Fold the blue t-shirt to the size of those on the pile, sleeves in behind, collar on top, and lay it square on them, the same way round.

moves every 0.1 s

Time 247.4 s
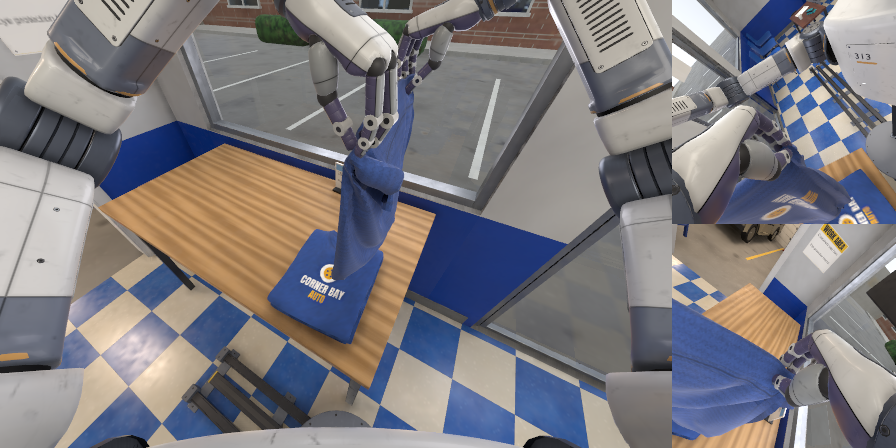C545 R539530375485598509413482547002t519543622i522562626m505558625r487554622l473554610e605538309 L509531317505600498412505547000t516452621i520440626m505441626r488449621l472446610e423529317 E500546

R506502486499499500500 L506501484500499500500
R504502487499499500500 L506501485e498496498
R503502488 L505502486
R502501489500498500500 L504503488500499500500
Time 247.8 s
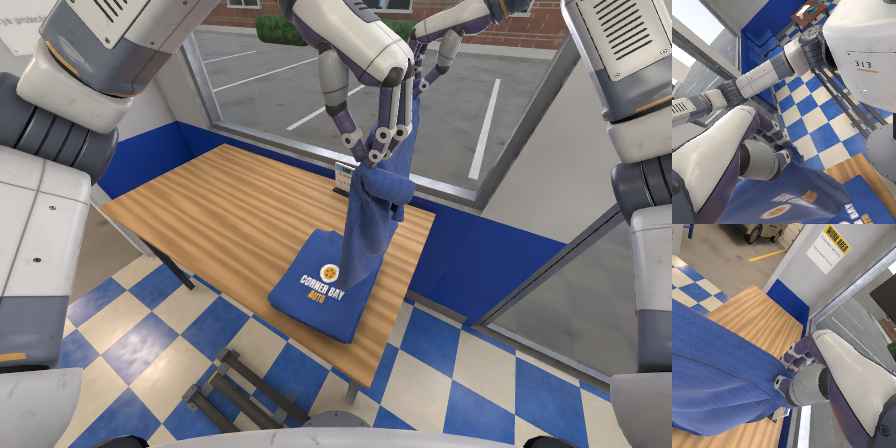C545 R541531370485598508413482546002t519543622i522562626m505558625r487554622l473554610e608540307 L512531312505600498412505546000t516452621i520440626m505441626r488449621l472446610e422528316 E500546

R502502490 L503502489
R501502493 L502502492
R501503494 L501502493499499500500
R500503496500499500500 L501503495499498500500
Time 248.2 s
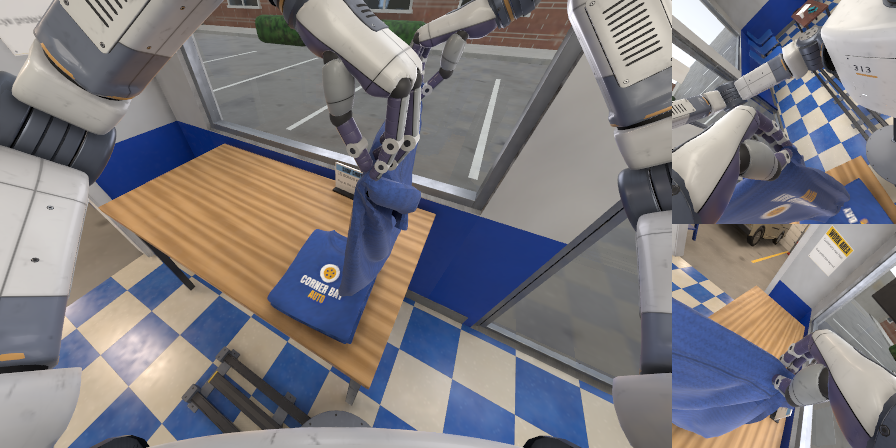C545 R542532367485598508412482545002t520543622i522562626m505558625r487554622l473554610e610541306 L513532308505600498411505545000t516452621i520440626m505441626r488449621l472446610e422528316 E500546

R500504497 L500504496
R498504499 L498505498
R497506500 L496506500501500500500
R494508502 L494508503
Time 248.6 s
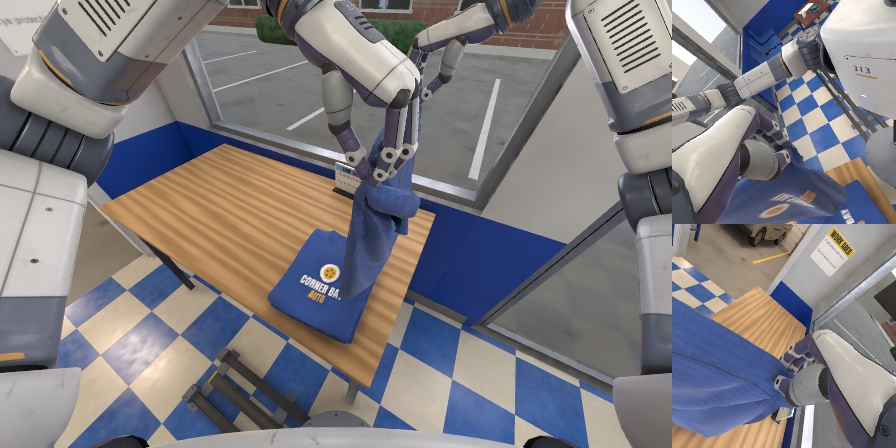C545 R541534366484598508412482544002t520543622i522562626m505558625r487554622l473554610e611543306 L512534307505600498410505544000t516452621i520440626m505441626r488449621l472446610e421529316 E500546

R491511504 L492511504501500501500
R489512506 L489513505
R488514507 L488514506
R487514506e496504503 L487514506
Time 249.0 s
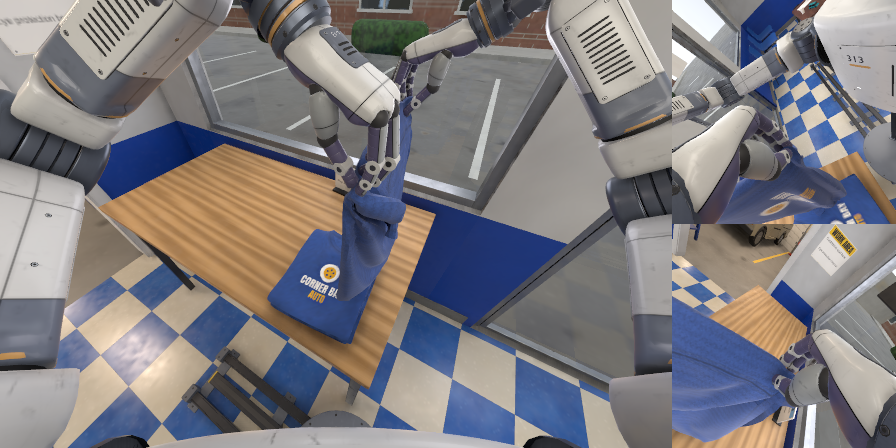C545 R538538368485598508412483544002t520543622i522562626m505558625r487554622l473554610e610545307 L509538309504600499410504544000t516452621i520440626m505441626r488449621l472446610e417532316 E500546

R487514506e496503503 L487514506500500501500e488508497
R488513506 L488513506e488505496
R489512506 L488512506e487506496
R489513505 L489512505
